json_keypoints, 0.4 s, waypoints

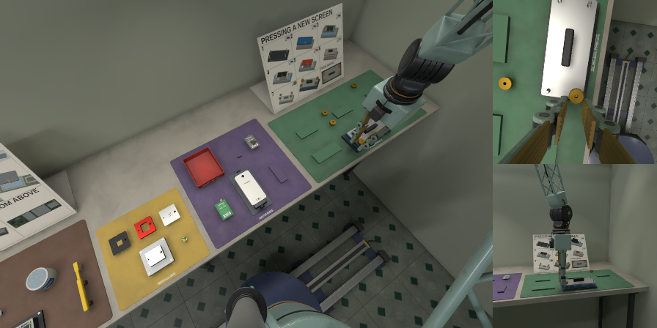R 628 356 64, 1 0 -100, -10 -100 0, 27. Base. Camera 18 261 742, 28 36 -89, 79 -61 0
{"arm": {"points": [626.5, 355.7, 184.2, 630.2, 378.9, 64.3, 625.7, 332.2, 64.3]}, "base": [0.0, 0.0, 0.000]}

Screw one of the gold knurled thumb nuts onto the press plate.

{"arm": {"points": [647.6, 353.8, 184.3, 649.9, 377.3, 64.3, 645.4, 330.6, 64.3]}}
